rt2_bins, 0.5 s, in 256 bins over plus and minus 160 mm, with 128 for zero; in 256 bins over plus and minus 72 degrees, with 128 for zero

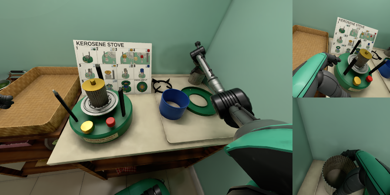R 599 -670 87, 40 -22 -89, -48 -88 0, 94, tips 6 0 125, 29 111 122, 1 108 126, -13 118 115, -29 115 94. L 399 220 241, -15 -79 -59, -99 11 10, 96, tips 15 12 123, 21 -106 124, 4 -106 125, -13 -107 122, -28 -104 102. Base. Head -23 35. Camera 164 -35 438, 63 -33 -70, -39 -92 8

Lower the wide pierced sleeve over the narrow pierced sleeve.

0 122 167 163 128 128 144 45 128 128 128 128 128 128 128 128 128 128 128 128 128 128 128 128 128 128 128 128 128 0 128 128 128 128 128 128 128 128 128 128 128 128 128 128 128 128 128 128 128 128
